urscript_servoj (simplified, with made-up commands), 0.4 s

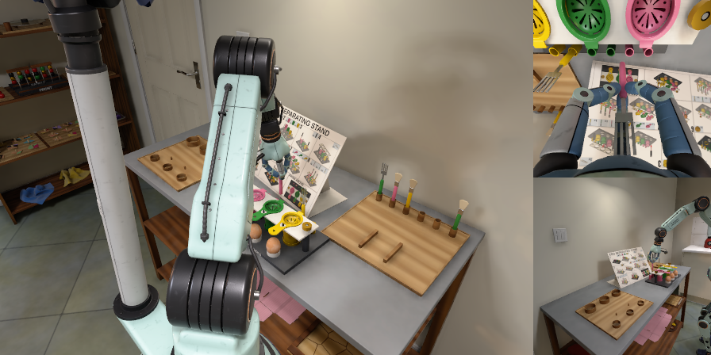R joints -39 36 90 -19 41 -6, 486 339 982, 24 -2 -97, 51 85 11, 7, tips 0 -10 146, 11 7 146, -10 6 146. Torso joints 309. Base. Camera -191 -312 1596, 57 61 -55, 72 -70 -2
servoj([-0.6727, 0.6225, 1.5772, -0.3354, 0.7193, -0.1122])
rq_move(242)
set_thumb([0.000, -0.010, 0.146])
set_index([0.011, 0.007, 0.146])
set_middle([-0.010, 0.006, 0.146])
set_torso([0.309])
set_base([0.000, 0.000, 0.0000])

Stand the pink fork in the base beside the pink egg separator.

servoj([-0.7469, 0.7202, 1.4313, -0.3096, 0.7870, -0.0677])
rq_move(255)
set_thumb([0.000, -0.002, 0.142])
set_index([0.001, 0.000, 0.140])
set_middle([0.000, 0.000, 0.140])
